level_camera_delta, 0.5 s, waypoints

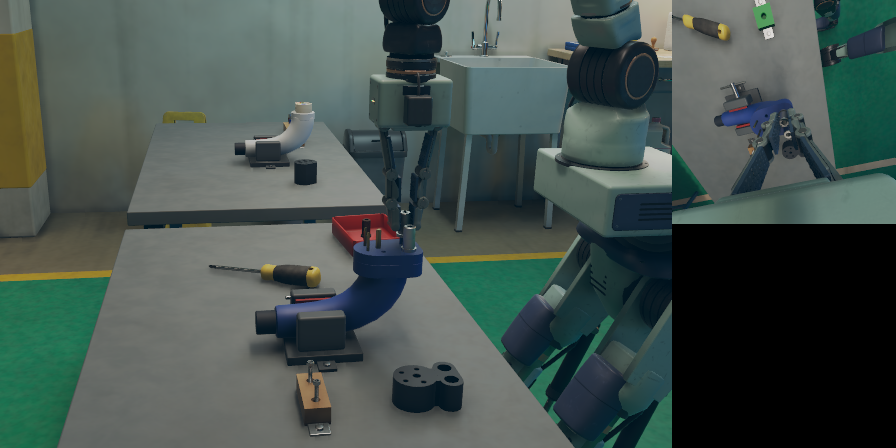R 98 298 982, 0 100 0, 99 0 17, 15. Base. Camera 476, 1 30 95, 100 -2 0

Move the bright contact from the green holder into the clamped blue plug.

R500513500500500500485 B500500500
